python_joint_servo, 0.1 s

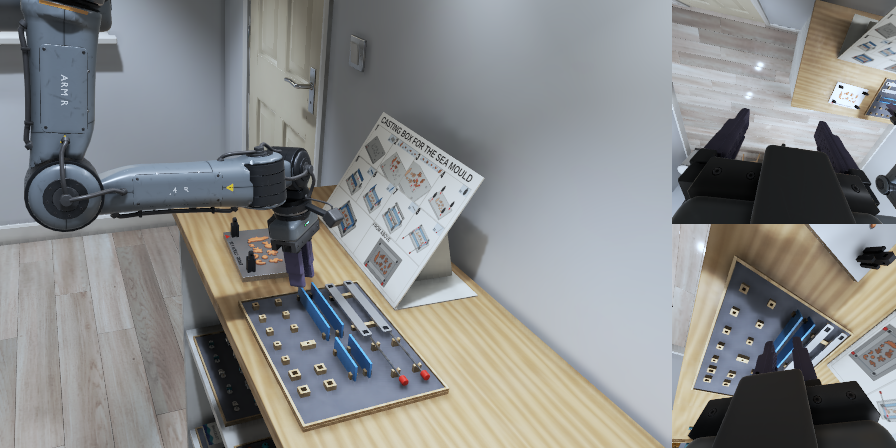R joints -14 9 1 107 -39 -83 -91, 366 -263 83, 15 -8 -98, 73 68 6, 26. L joints 153 49 -142 106 -83 35 131, 440 374 555, 0 0 -100, 0 -100 0, 94. Torso joints 726. Base. Camera -6 -1152 665, 39 81 -44, 91 -40 8
right.servo_j([-0.240, 0.165, 0.013, 1.873, -0.684, -1.453, -1.593])
right.gripper.move(0.026)
left.servo_j([2.675, 0.858, -2.478, 1.853, -1.443, 0.616, 2.290])
left.gripper.move(0.094)
torso.move(0.726)
base.move(0.000, 0.000, 0.000)

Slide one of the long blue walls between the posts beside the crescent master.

right.servo_j([-0.218, 0.086, 0.088, 1.838, -0.617, -1.497, -1.515])
